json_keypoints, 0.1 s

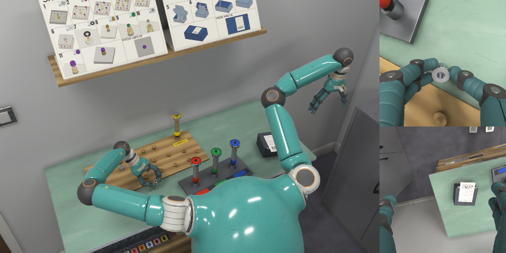R 341 -490 405, 0 0 -100, 0 100 0, 126, tips 0 -75 146, 12 74 147, -12 74 147. L 435 250 51, -23 -52 -82, -54 77 -34, 17, tips 0 17 146, 12 -14 146, -12 -20 147. Base. Camera -671 374 1376, 72 -19 -67, -26 -96 -1
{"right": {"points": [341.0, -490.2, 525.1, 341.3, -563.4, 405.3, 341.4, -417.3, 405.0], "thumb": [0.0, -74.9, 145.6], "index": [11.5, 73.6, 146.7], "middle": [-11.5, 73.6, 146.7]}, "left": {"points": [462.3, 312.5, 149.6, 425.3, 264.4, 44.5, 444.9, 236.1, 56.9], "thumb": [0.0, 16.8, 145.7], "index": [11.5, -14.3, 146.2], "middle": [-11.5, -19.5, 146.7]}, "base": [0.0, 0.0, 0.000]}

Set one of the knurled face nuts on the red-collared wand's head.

{"right": {"points": [340.8, -490.2, 525.2, 341.1, -563.4, 405.3, 341.2, -417.3, 405.1]}, "left": {"points": [454.6, 327.6, 140.0, 419.6, 258.6, 47.6, 434.1, 244.1, 55.6], "thumb": [0.0, 6.8, 142.3], "index": [11.5, -9.1, 144.1], "middle": [-11.5, -10.4, 143.9]}, "base": [0.0, -0.1, 0.000]}
